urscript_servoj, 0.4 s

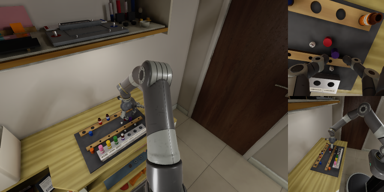R joints 32 46 23 93 -42 53 66, 637 -179 70, 1 -7 -100, 24 -97 7, 34, tips 0 -30 176, 30 125 157, 0 28 178, -30 125 157. Torso joints 763. Base. Camera 10 109 842, 64 -42 -64, -56 -83 0
servoj([0.5553, 0.7982, 0.3927, 1.6185, -0.7305, 0.9232, 1.1520])
rq_move(197)
set_thumb([0.000, -0.030, 0.176])
set_index([0.030, 0.125, 0.157])
set_middle([0.000, 0.028, 0.178])
set_ring([-0.030, 0.125, 0.157])
set_torso([0.763])
set_base([0.000, 0.000, 0.0000])

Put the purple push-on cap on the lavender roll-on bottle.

servoj([0.5587, 0.8438, 0.3974, 1.6179, -0.7617, 0.8825, 1.1959])
rq_move(196)
set_thumb([0.000, -0.031, 0.176])
set_index([0.030, 0.124, 0.157])
set_ring([-0.030, 0.124, 0.157])
set_base([0.000, 0.000, -0.0003])
